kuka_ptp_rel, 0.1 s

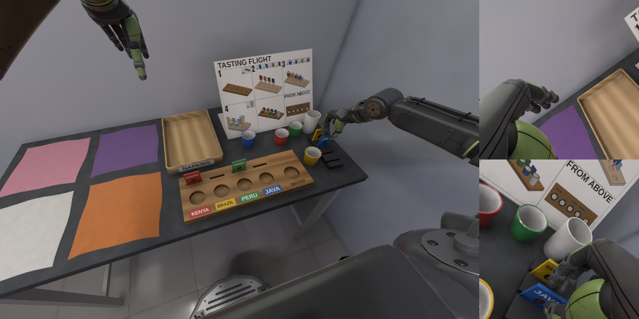R joints 51 84 -59 93 75 -47 17, 483 -506 84, 0 -1 -100, 100 -7 0, 14, tips 15 33 124, 24 61 126, 7 61 125, -10 40 66, -22 39 60. L joints 102 15 -65 73 62 -99 51, 588 51 372, 0 0 -100, -100 0 0, 96, tips 15 12 123, 21 -106 124, 4 -106 125, -13 -107 122, -28 -104 102. Torso joints 438. Base. Head -18 50. Camera 97 -27 552, 61 -20 -77, -31 -95 0

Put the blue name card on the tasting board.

R: PTP_REL {A1 -0.34, A2 -0.16, A3 -0.16, A4 -0.19, A5 -0.19, A6 0.50, A7 0.08}
